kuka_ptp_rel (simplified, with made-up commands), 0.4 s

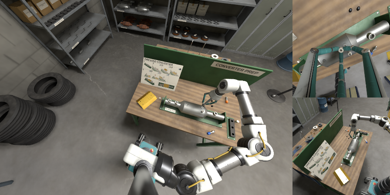R joints 108 48 -98 71 -82 95 -14, 631 -306 183, 0 0 -100, -81 -59 0, 12, tips 0 -14 199, 11 6 199, -9 5 199. Torso joints 307. Base. Camera 96 17 992, 41 19 -89, 41 -91 -1

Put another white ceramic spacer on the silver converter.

PTP_REL {A1 -0.38, A2 0.96, A3 0.00, A4 0.36, A5 -0.28, A6 -0.06, A7 0.18}
GRIP(0.0)
